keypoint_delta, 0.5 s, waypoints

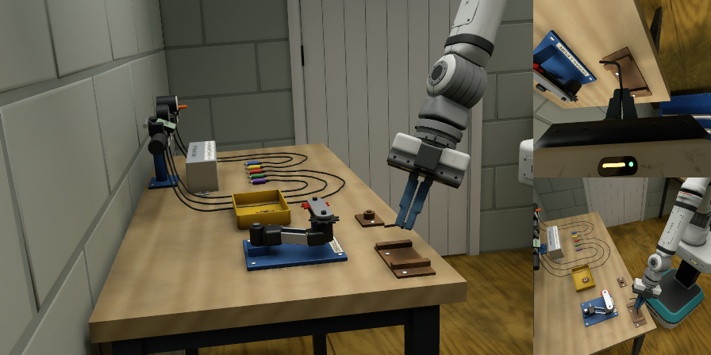R 189 291 821, -42 87 -26, 88 32 -34, 3. Camera 352, -2 25 97, 100 7 0

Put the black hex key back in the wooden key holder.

R511518483498499507490501521
